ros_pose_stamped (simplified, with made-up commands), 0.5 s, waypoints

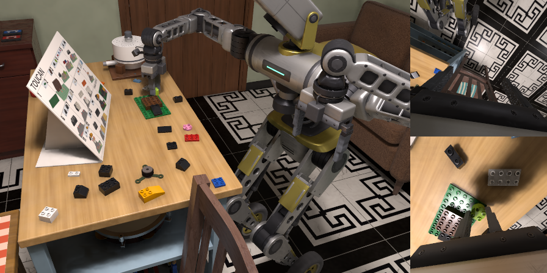R 305 -427 855, 0 0 -100, -82 -57 0, 31. L 270 299 1027, 0 0 -100, 0 100 0, 110. Base. Camera 877 692 1509, -48 -66 -57, -82 58 2
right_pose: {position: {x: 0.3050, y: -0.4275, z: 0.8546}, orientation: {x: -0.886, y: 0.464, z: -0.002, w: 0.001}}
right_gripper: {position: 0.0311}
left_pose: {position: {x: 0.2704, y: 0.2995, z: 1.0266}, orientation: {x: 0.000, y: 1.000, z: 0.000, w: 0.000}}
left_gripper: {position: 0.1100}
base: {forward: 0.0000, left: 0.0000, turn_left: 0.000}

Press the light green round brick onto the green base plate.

right_pose: {position: {x: 0.3073, y: -0.4274, z: 0.8509}, orientation: {x: -0.888, y: 0.461, z: -0.002, w: 0.001}}
right_gripper: {position: 0.0186}
